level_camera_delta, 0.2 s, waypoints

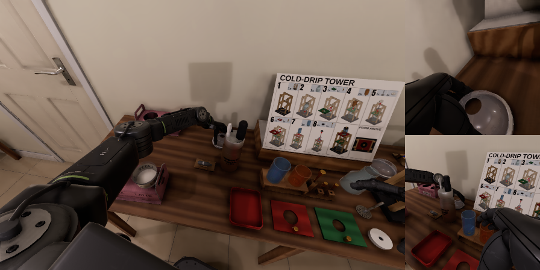R 363 354 112, -65 76 -1, -2 0 100, 81, tips 13 -23 96, 18 101 97, 3 102 98, -11 102 95, -24 98 78. L 96 571 538, 24 94 -25, -73 0 -68, 77, tips 13 6 104, 17 -83 106, 3 -84 105, -11 -81 102, -24 -82 89. Base. Head 22 45. Camera 597, 0 71 70, 100 0 0

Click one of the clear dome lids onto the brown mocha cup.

Rt499499500i500501499m500499500r500500500l500500500 L500500500500500500484t499490501i500505500m500506500r500504500l501503501 B500500500
